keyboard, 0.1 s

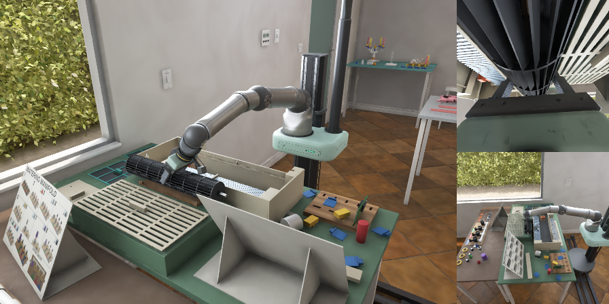R -219 556 1080, -47 81 34, -58 0 -81, 78. Base. Camera 688, -1 40 92, 100 2 0

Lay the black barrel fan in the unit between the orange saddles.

> d8 r13 w5 x10
